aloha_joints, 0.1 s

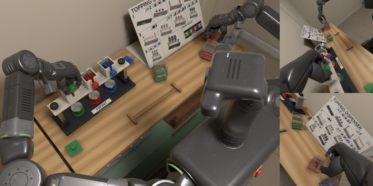R joints 135 97 -113 107 97 -70 -11, 408 -468 133, 0 0 -100, 93 36 0, 23, tips 15 21 124, 16 73 125, 6 44 74, -10 40 66, -21 39 59. L joints 116 47 -94 79 131 -80 -54, 513 201 223, 1 0 -100, -5 100 0, 10, tips 15 -29 124, 16 -62 125, 7 -45 62, -10 -43 56, -22 -42 51. Torso joints 229. Base. Camera -15 331 905, 43 -36 -83, -65 -76 -1
[2.026, 0.823, -1.644, 1.380, 2.290, -1.401, -0.934, 0.10, 0.015, -0.029, 0.124, 0.016, -0.062, 0.125, 0.007, -0.045, 0.062, -0.010, -0.043, 0.056, -0.022, -0.042, 0.051, 2.348, 1.699, -1.972, 1.862, 1.688, -1.216, -0.189, 0.24, 0.015, 0.021, 0.124, 0.016, 0.073, 0.125, 0.006, 0.044, 0.074, -0.010, 0.040, 0.066, -0.021, 0.039, 0.059, 0.229, 0.000, 0.000, 0.000]

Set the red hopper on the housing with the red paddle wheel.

[2.025, 0.823, -1.644, 1.380, 2.290, -1.401, -0.935, 0.00, 0.019, -0.062, 0.110, 0.022, -0.030, 0.110, 0.007, -0.044, 0.063, -0.010, -0.043, 0.056, -0.021, -0.041, 0.051, 2.343, 1.703, -1.971, 1.858, 1.686, -1.213, -0.191, 0.24, 0.015, 0.021, 0.124, 0.016, 0.074, 0.125, 0.006, 0.044, 0.074, -0.010, 0.040, 0.066, -0.021, 0.039, 0.059, 0.229, 0.000, 0.000, 0.000]
